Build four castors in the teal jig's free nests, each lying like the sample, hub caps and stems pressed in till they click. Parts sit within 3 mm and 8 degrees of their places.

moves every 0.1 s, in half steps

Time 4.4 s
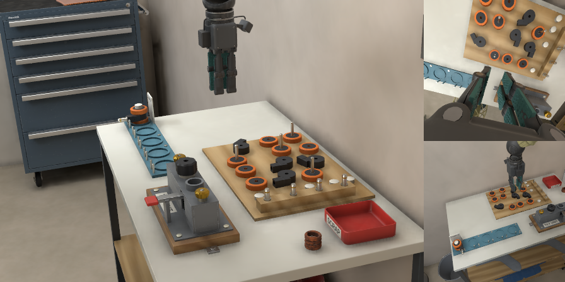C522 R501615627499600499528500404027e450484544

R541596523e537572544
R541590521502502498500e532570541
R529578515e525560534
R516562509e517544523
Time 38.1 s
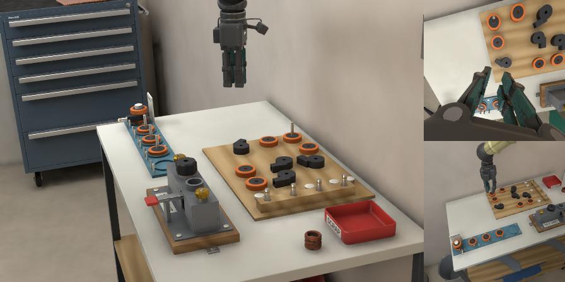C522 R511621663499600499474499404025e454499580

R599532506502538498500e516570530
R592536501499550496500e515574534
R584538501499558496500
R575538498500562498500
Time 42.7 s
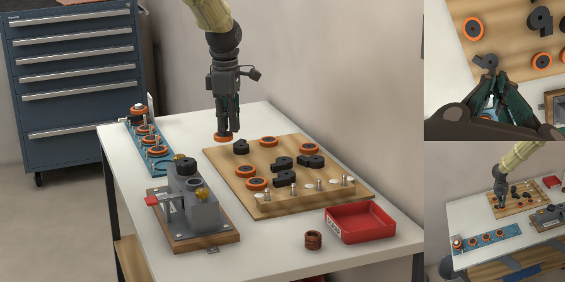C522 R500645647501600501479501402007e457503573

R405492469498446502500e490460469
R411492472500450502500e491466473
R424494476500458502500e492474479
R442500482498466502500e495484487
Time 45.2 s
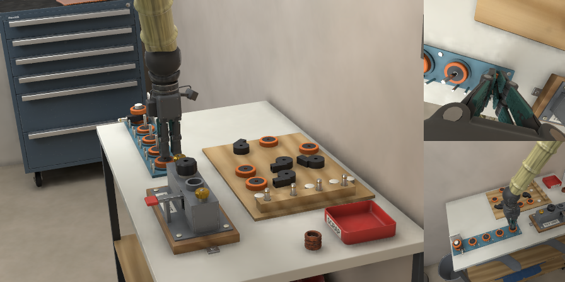C522 R466655636499600500527500404007e454495574

R500508500e501506506
R498502500e500502502
hold
hold
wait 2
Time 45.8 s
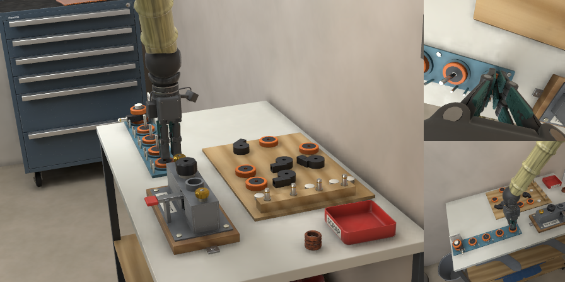C522 R466656636500600500527500404007e454496575

R500500500500500500518
hold
hold
hold
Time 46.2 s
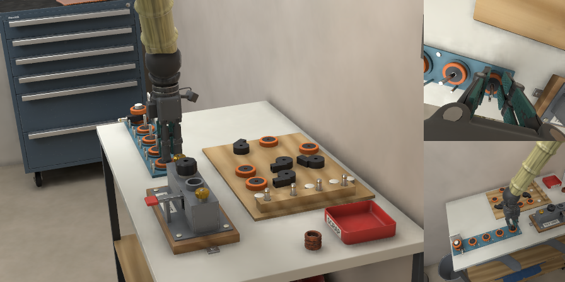C522 R466656636499600500527500404025e454496575

hold
hold
R500484502
R504468501500500500540
R516468501500500498540
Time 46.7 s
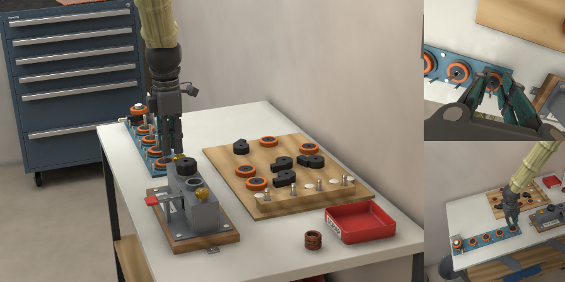C522 R466651636500600500527500404031e453494573

R531478500500500500540e505500471
R551490501500500500525e515520461
R569498499
R586498500
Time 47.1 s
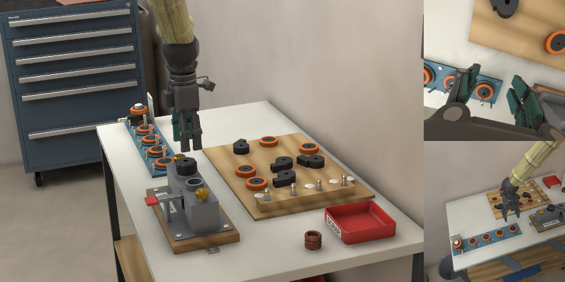C522 R479649636500600500527500404066e456497567

R596498502
R600498503e520548474
R600498502e518548476
R601498497e515546485
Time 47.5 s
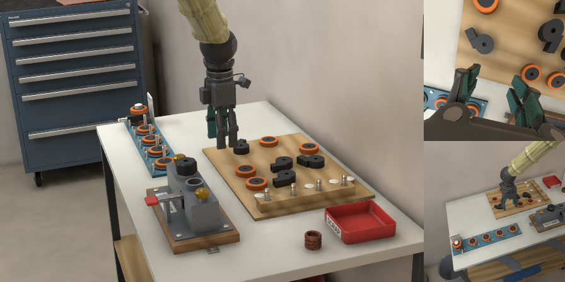C522 R501649636499600500527500404066e460507561

R601498495e515548491
R598496490e514548487
R596496482
R594496472
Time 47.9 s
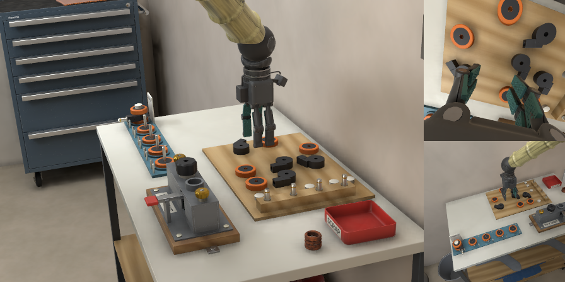C522 R523648633499600500527500404066e463517558

R587496463
R568494463
R547496467500498498500
R526506477
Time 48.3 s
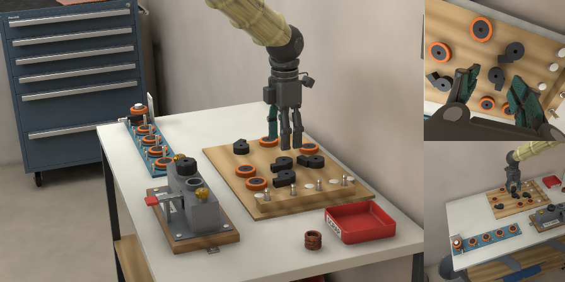C522 R536647625500600500528500404066e464524556

R510518490
R504518497
R502508500e501510496
R500502500
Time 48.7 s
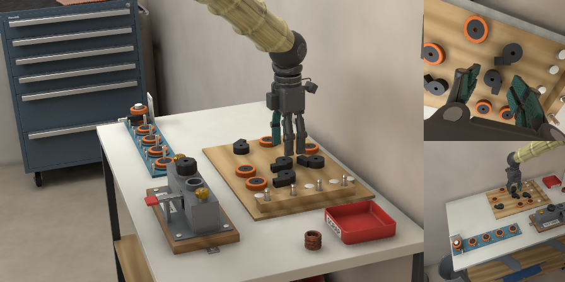C522 R537650624500600500528500404066e464527556

hold
hold
R498500502
hold
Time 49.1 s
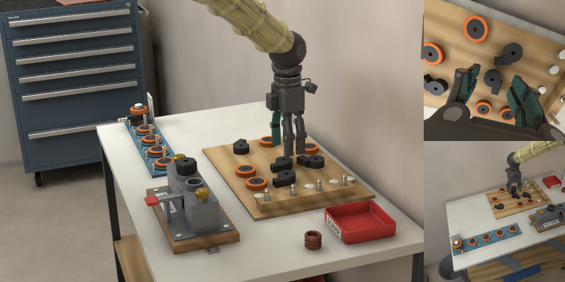C522 R537650624500600500528500404066e464527555

hold
hold
R500518500
R500534500500502500500
R498538500
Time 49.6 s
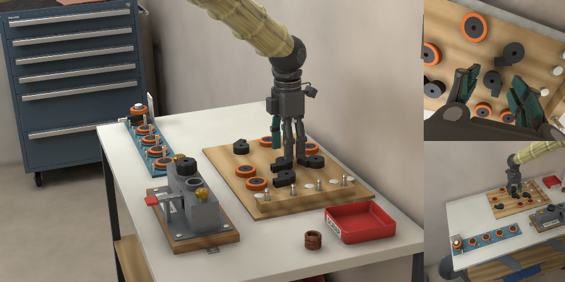C522 R537654624500600500527500404066e465530557

R500532502
R500524500
R498514500
R498506500
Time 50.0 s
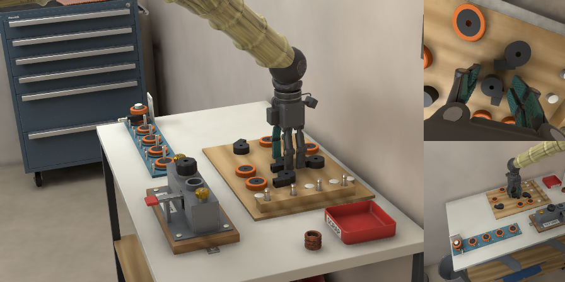C522 R537660624500600500527500404066e465533558

hold
hold
R500498500500500500460
R500498500500500500460
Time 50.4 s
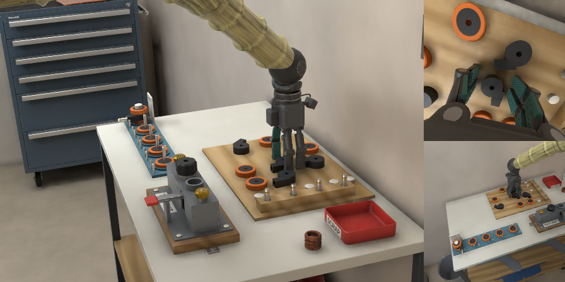C522 R537660624500600500527500404063e465533558

R500500500500500500460
R500500500500500500460
R500500502500500500490
R500500502500500500490
R498500500500500500490
hold
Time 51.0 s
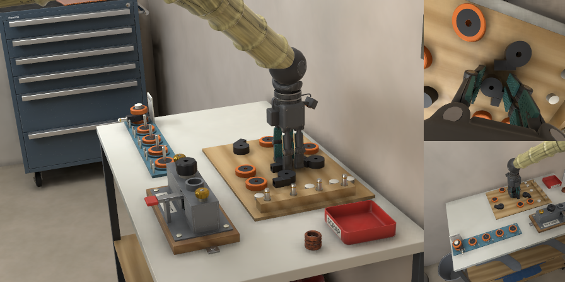C522 R537660624500600500527500404047e465533558

hold
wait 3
R498482502
R495464505
R486462515e497472496
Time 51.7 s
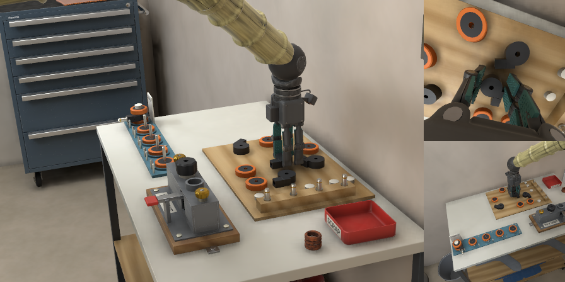C522 R537656625500600500527500404047e465530558

R472474526e498480500
R457482541
R443486555
R433484566
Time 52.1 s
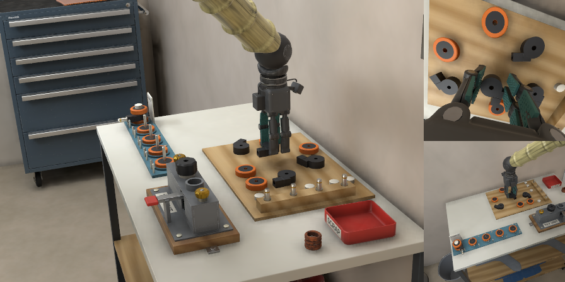C522 R528652633500600500527500404047e464524560

R424482573e489464539
R422482572e489468541
R422482572e488468543
R422482574e485468550
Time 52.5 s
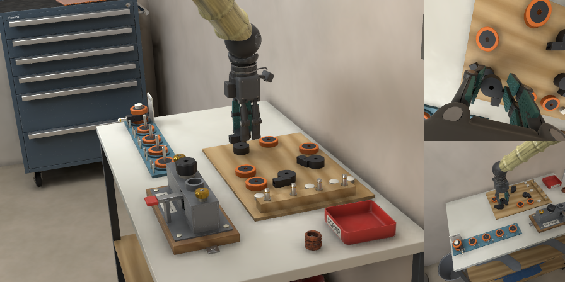C522 R512648649500600500527500404047e461516570

R421482576e483470552
R420484574e482474554
R424482573e480474555
R424484571e479478553
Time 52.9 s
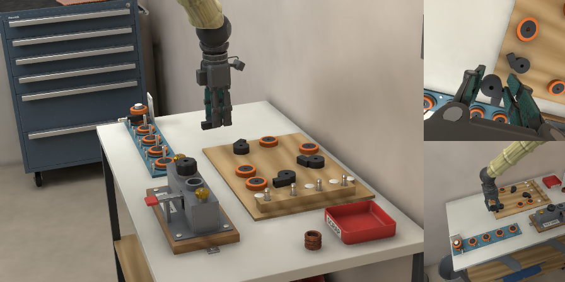C522 R494645665500600500527500404047e457510582

R422482574e478478555
R420482574e474478558
R422482574e472480558
R420484574e472484556
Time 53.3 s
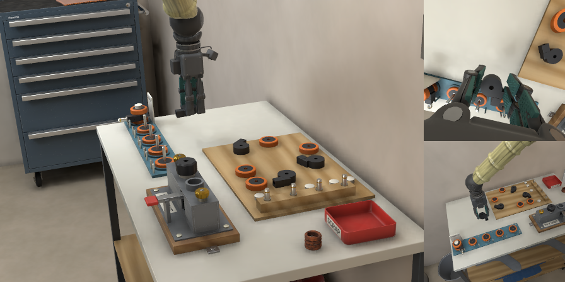C522 R478641681500600500527499404047e452505595

R424482571
R433484564
R441488556
R457502541
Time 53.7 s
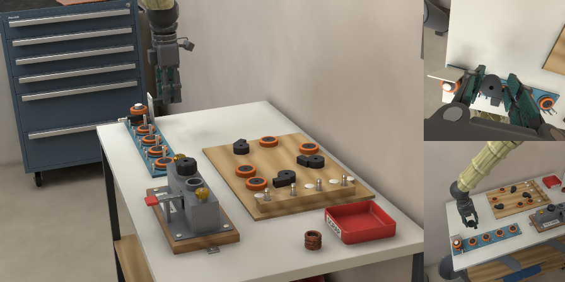C522 R464638694500600499527499404047e445502607

R472514526
R488518512e501516508
R496514503
R500510498
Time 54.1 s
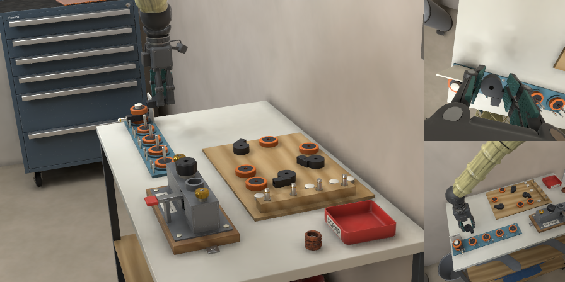C522 R459641699500600500527500404047e444504611

hold
R498502500
hold
R500502500
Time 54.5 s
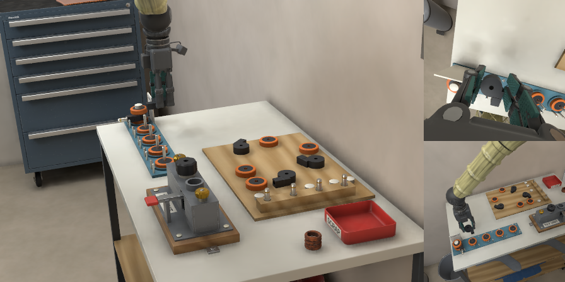C522 R459642699500600500527500404047e444505611

hold
hold
hold
R485500495
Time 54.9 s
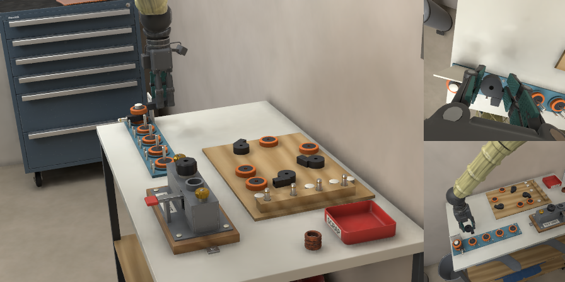C522 R459642699500600500527500404047e444505611

R468502490
R459504489
R459504489
R470506489
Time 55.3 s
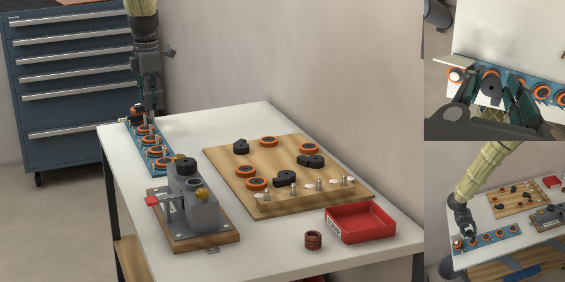C522 R450643696500600500527500404047e441501613

R478508492e500500500
R487512494e504506497
R496514499e501508504
R498514500
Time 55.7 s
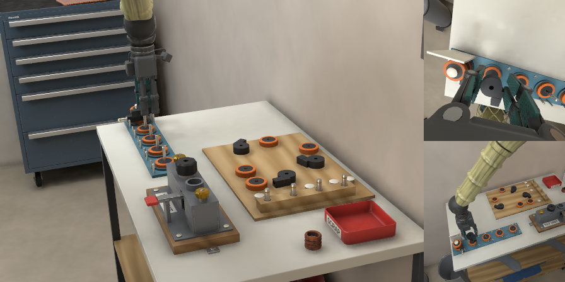C522 R448646696500600500527500404047e441501614

R498512500
R500512500
R500514500502500500500
R500510500
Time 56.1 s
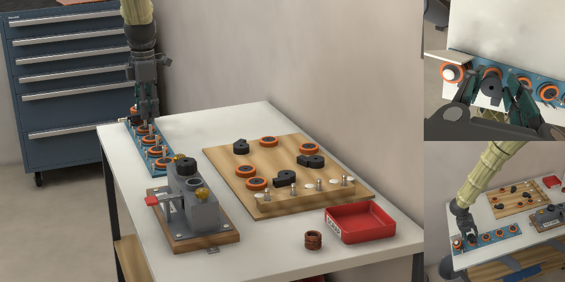C522 R448649696500600500527500404047e441503615

hold
hold
R500512500
R500526500
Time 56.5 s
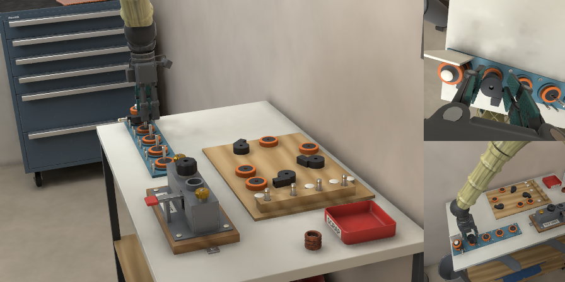C522 R448651696500600500527500404047e441504615

R500532500
R500528500
R498520500
R498512500e504514501
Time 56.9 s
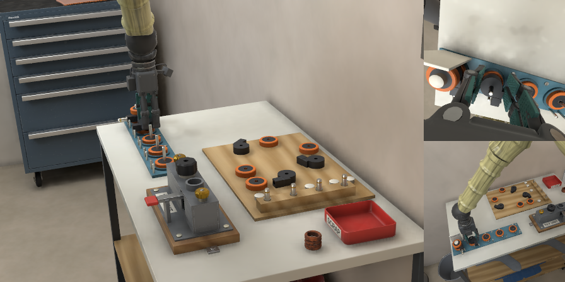C522 R448657696500600500527500404047e442508618

R500506500e506510497
Re502504500
hold
hold
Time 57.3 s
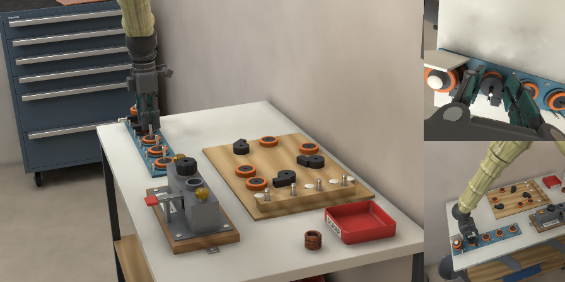C522 R448657696500600500527500404047e442509617

R500502500500500500513
hold
hold
hold
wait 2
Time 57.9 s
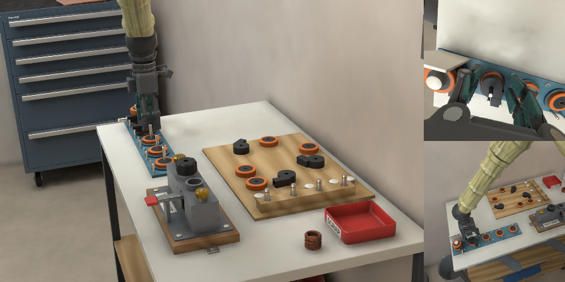C522 R448657696500600500527500404060e442509617

R500476500
R500450500
R500424500
R498406500e496440466
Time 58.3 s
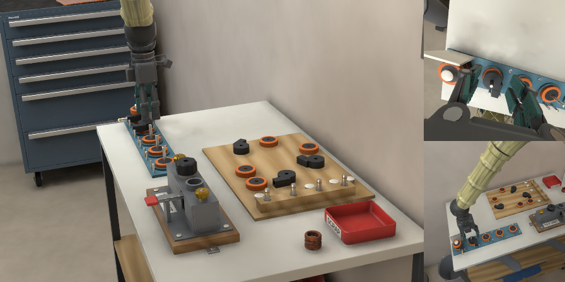C522 R448648696500600500527500404060e441502615

R500396500e497438460
R504398497e493438461
R507404495e492444459
R515412491e496452456
